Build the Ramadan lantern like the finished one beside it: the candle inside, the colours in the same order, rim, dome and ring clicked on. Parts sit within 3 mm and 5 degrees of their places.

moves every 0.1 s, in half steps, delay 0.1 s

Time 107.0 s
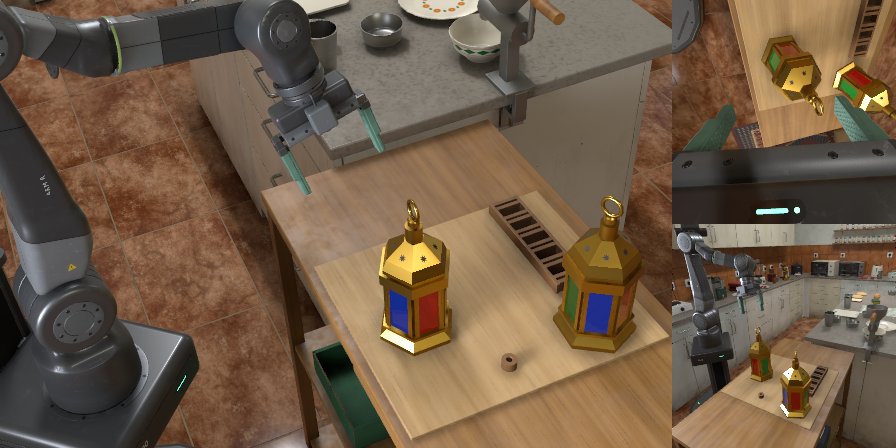C542 R487712513532594490588475540110e387632485

done
